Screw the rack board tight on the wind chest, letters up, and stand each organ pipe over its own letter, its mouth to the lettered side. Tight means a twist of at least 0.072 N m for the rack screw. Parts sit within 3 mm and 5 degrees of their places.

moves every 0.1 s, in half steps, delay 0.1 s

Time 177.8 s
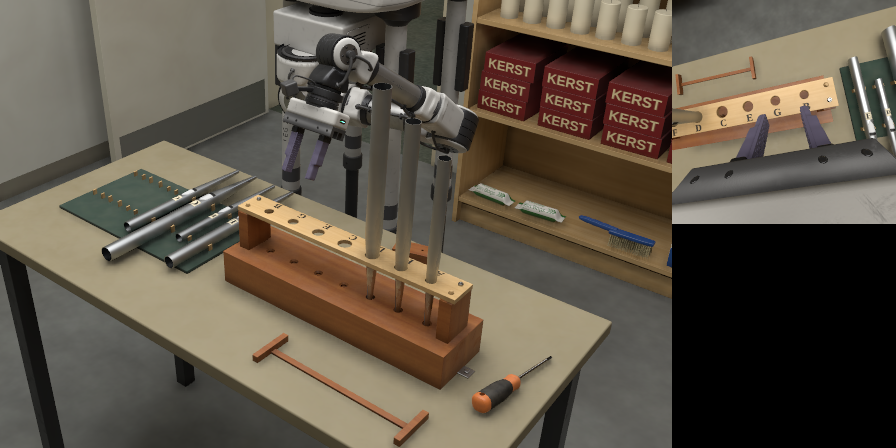C531 R481680590476591467420501560045e562668644

R393542577546502467500e412376429
R394544578546500467500
R395546576546500467500
R398550575544500466500
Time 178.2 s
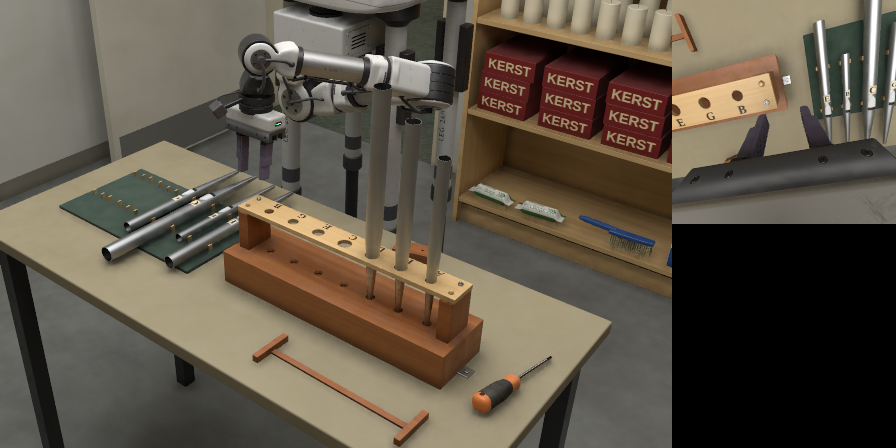C531 R459689606501600500420501560045e540647627

R400552574543502468500
R403558573540500471500
R403562568537500474500
R404564564530500480500
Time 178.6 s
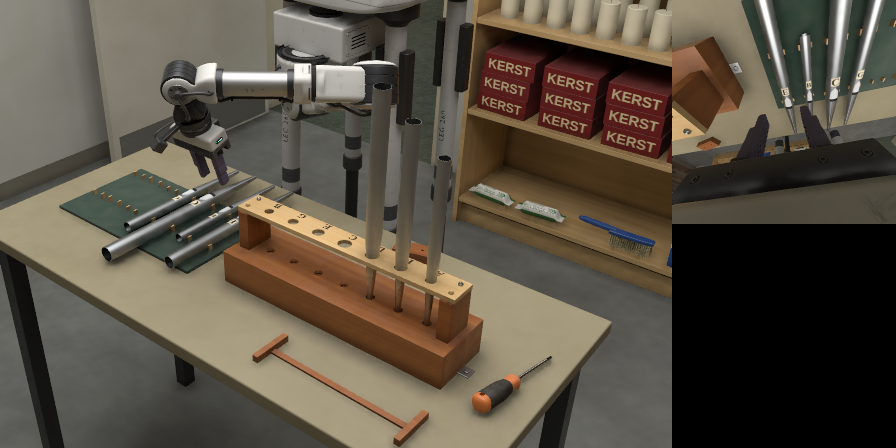C531 R438701621524593529421501561045e510647611

R408566561523500486500
R430568553512500492500
R458568543505500498500
R485554531502500501500
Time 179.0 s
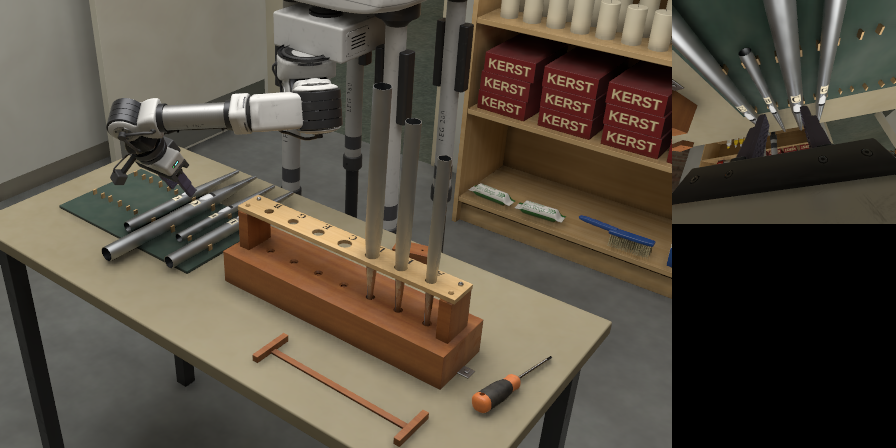C531 R422713632533585542421501561045e492654606

R499536519
R503518508
hold
hold
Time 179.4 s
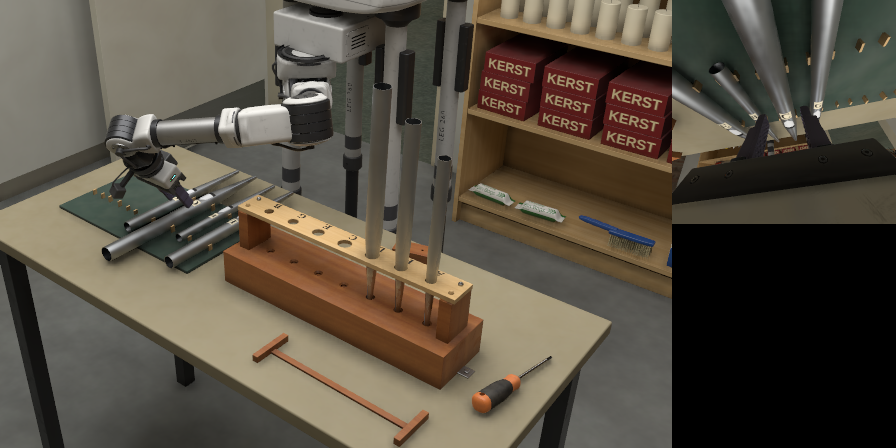C531 R421722637533584542421501561045e490658605

hold
R505514504
R507528509
R508538512e502526494
